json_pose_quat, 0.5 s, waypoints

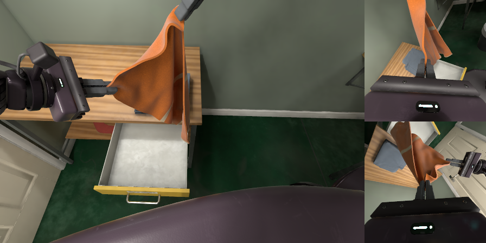R 470 -109 1400, 27 52 -81, -56 77 31, 3. L 438 72 1272, 41 -70 -58, -89 -16 -43, 3. Base. Head -14 57. Camera 123 -17 1575, 52 -13 -84, -25 -97 0
{"right": {"position": [0.470, -0.109, 1.400], "rotation": [0.212, -0.255, 0.916, 0.226], "gripper": 0.003}, "left": {"position": [0.438, 0.072, 1.272], "rotation": [0.111, 0.620, -0.638, 0.443], "gripper": 0.003}, "base": [0.000, 0.000, 0.000], "head": [-0.251, 0.999]}

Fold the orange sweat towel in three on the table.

{"right": {"position": [0.478, -0.111, 1.397], "rotation": [0.240, -0.088, 0.934, 0.249]}, "left": {"position": [0.451, 0.080, 1.287], "rotation": [0.042, 0.628, -0.643, 0.436], "gripper": 0.002}, "base": [0.001, -0.001, 0.001], "head": [-0.252, 0.998]}
